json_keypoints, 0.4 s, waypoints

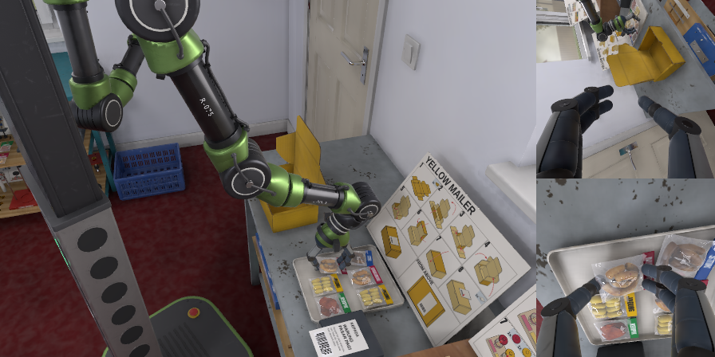R 399 -334 25, 2 -1 -100, 88 -48 2, 49, tips 0 -36 145, 12 29 146, -12 30 146. L 387 236 356, 36 -84 -42, -2 44 -90, 34, tips 0 26 145, 12 -25 147, -12 -25 147. Base. Camera -201 -859 977, 47 62 -63, 79 -62 -3
{"right": {"points": [397.3, -333.2, 145.4, 369.2, -317.6, 24.8, 429.5, -350.8, 26.1], "thumb": [0.0, -36.4, 145.0], "index": [11.5, 29.5, 145.8], "middle": [-11.5, 29.7, 145.7]}, "left": {"points": [344.1, 336.4, 406.0, 386.5, 248.1, 331.7, 387.8, 224.3, 380.3], "thumb": [0.0, 26.2, 145.4], "index": [11.5, -24.9, 146.9], "middle": [-11.5, -25.2, 146.9]}, "base": [0.0, 0.0, 0.000]}

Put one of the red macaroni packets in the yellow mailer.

{"right": {"points": [404.4, -337.2, 142.9, 382.1, -324.7, 22.7, 429.1, -350.5, 23.2], "thumb": [0.0, -20.5, 142.2], "index": [11.5, 18.0, 143.8], "middle": [-11.5, 18.2, 143.7]}, "left": {"points": [344.5, 335.9, 406.2, 387.0, 247.6, 331.7, 388.2, 223.8, 380.4], "thumb": [0.0, 25.9, 145.3], "index": [11.5, -24.4, 146.7], "middle": [-11.5, -24.5, 146.3]}, "base": [0.0, -0.1, 0.000]}
